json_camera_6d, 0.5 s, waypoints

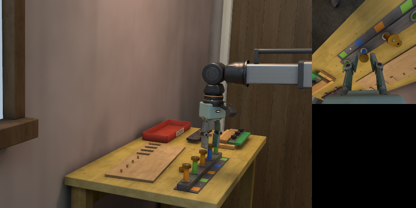R 177 127 1521, -4 99 17, -83 5 -55, 34. Camera 1220, 4 -99 -17
{"arm": {"position": [0.177, 0.127, 1.521], "rotation": [0.549, 0.162, -0.820, -0.835, 0.054, -0.548], "gripper": 0.034}}

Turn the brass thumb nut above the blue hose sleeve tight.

{"arm": {"position": [0.176, 0.127, 1.521], "rotation": [0.952, -0.008, 0.305, 0.302, 0.171, -0.938], "gripper": 0.034}}
